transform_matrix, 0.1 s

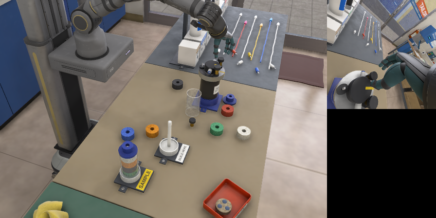R 626 38 224, 0 0 -100, 51 86 0, 44, tips 12 11 104, 18 67 105, 4 68 105. Base. Camera 783 -994 830, -27 70 -66, 93 37 1
matrix: -0.859 0.512 0.002 0.626 0.512 0.859 0.002 0.038 0.000 0.003 -1.000 0.224; gripper: 0.044; thumb: 0.012 0.011 0.104; index: 0.018 0.067 0.105; middle: 0.004 0.068 0.105
base: 0.000 0.000 0.000

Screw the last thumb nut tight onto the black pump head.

matrix: -0.861 0.509 -0.001 0.626 0.509 0.861 0.000 0.037 0.001 0.000 -1.000 0.223; thumb: 0.013 0.011 0.104; index: 0.018 0.068 0.105; middle: 0.004 0.067 0.105
